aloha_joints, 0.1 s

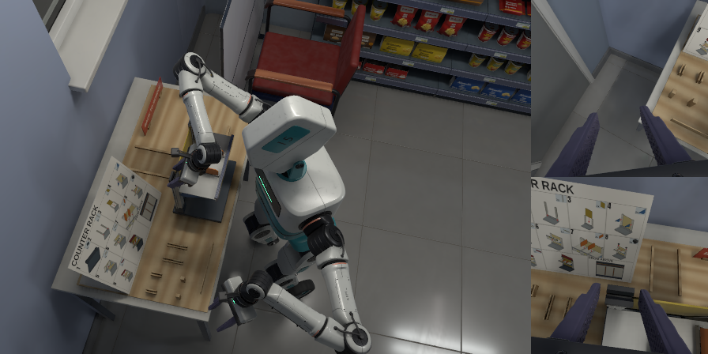R joints 132 35 -102 126 -82 97 119, 406 -184 329, 42 -29 -86, -57 -82 0, 56. L joints 125 76 -105 132 -96 82 56, 440 304 289, 50 1 -86, 1 -100 0, 60. Torso joints 384. Base. Camera 490 534 1792, -23 -37 -90, -91 40 7
[2.185, 1.324, -1.825, 2.297, -1.672, 1.437, 0.986, 0.47, 2.297, 0.615, -1.781, 2.192, -1.428, 1.700, 2.080, 0.44, 0.384, 0.000, 0.000, 0.000]

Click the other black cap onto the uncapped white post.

[2.185, 1.324, -1.825, 2.297, -1.672, 1.437, 0.986, 0.47, 2.301, 0.616, -1.776, 2.188, -1.420, 1.704, 2.075, 0.44, 0.384, 0.000, 0.000, 0.000]
